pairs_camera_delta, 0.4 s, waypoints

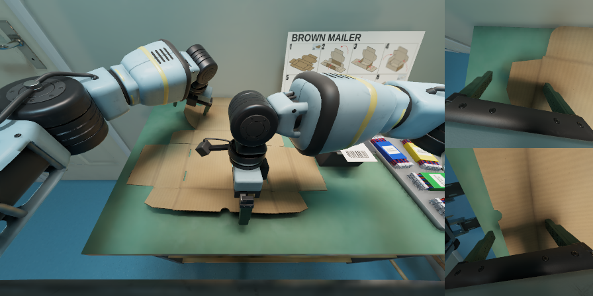R 45 117 368, 0 80 61, 0 -61 80, 106. L -124 -157 592, -31 31 90, 94 24 25, 106. Base. Head 0 50. Camera 388, 0 -65 -76

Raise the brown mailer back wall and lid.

R: position x=+0 y=+0 z=+0 | L: position x=-11 y=+3 z=+3 rotation rx=-0.1 ry=+5.9 rz=-4.9 grip=+1 | base forward=+0 left=+0 turn_left=+0.0
